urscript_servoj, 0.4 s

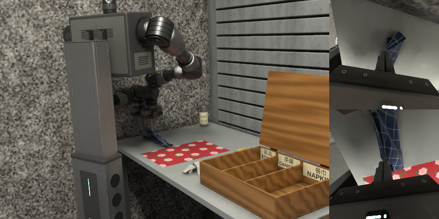R joints 61 -3 -107 93 -71 -38 119, 357 39 103, 13 10 -99, 90 -44 8, 2. L joints 0 -4 -10 104 -13 -100 88, 413 157 92, 7 -3 -100, 90 -42 8, 2. Torso joints 943. Base. Camera -1256 -1229 639, 79 58 -21, 58 -81 -6
servoj([1.0615, -0.0561, -1.8621, 1.6169, -1.2333, -0.6628, 2.0779]) # right
rq_move(250) # right
servoj([-0.0025, -0.0628, -0.1728, 1.8159, -0.2310, -1.7512, 1.5293]) # left
rq_move(251) # left
set_torso([0.943])
set_base([0.000, 0.000, 0.0000])

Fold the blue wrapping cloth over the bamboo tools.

servoj([0.9618, -0.1353, -1.9701, 1.4919, -1.1426, -0.7687, 2.0514]) # right
rq_move(255) # right
servoj([-0.1059, -0.0209, -0.1620, 1.7880, -0.2303, -1.5538, 1.5203]) # left
set_base([0.000, 0.000, 0.0001])
